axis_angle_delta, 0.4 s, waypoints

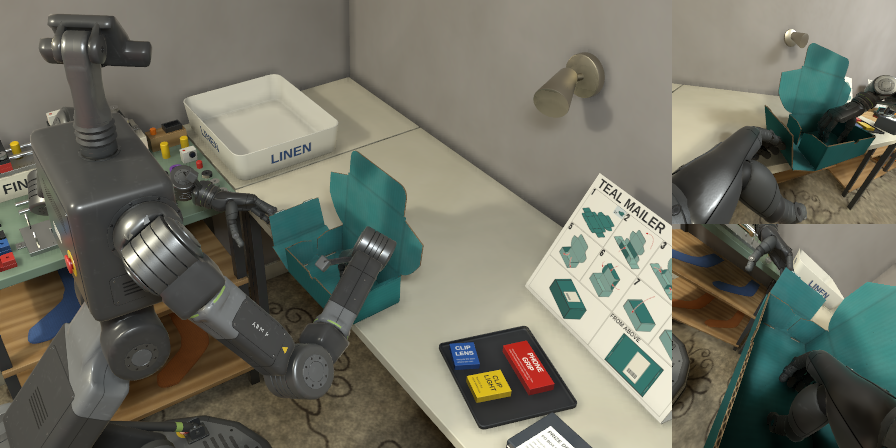R 455 -62 767, 1 0 -100, 23 97 1, 45, tips 15 17 124, 21 77 125, 4 77 125, -12 77 121, -27 79 109. L 348 190 806, 4 -81 -58, -98 8 -19, 79, tips 15 0 124, 21 -94 125, 4 -94 125, -12 -95 122, -28 -96 107. Base. Camera -192 -1135 1894, 39 69 -60, 86 -51 -2

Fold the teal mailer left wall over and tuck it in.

right position: -0.3 -0.3 -1.5; rotation: 0.95 0.29 0.10 0.8; gripper: 5.0; thumb: 0.0 -0.5 0.1; index: 0.0 0.0 0.0; ring: 0.0 0.0 0.0; little: 0.0 0.1 0.0
left position: 0.7 -1.9 2.4; rotation: 0.68 -0.55 -0.49 13.7; gripper: 8.0; thumb: 0.0 0.0 0.0; index: 0.0 0.0 0.0; middle: 0.0 0.0 0.0; ring: 0.0 0.0 0.0; little: 0.0 -0.1 0.0
base: 0.0 0.0 0.0
